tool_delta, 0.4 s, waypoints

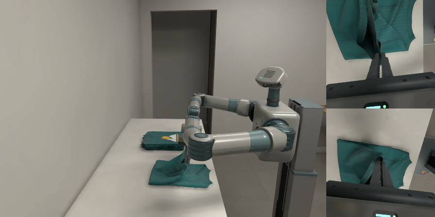R 163 677 1425, -10 100 -2, 99 10 -14, 3. L 132 676 1240, -9 99 4, 98 10 -14, 7. Base. Camera 819, 0 27 96, 100 1 0

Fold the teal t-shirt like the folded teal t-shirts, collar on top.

R502551545504500500498 L499551546503501500501
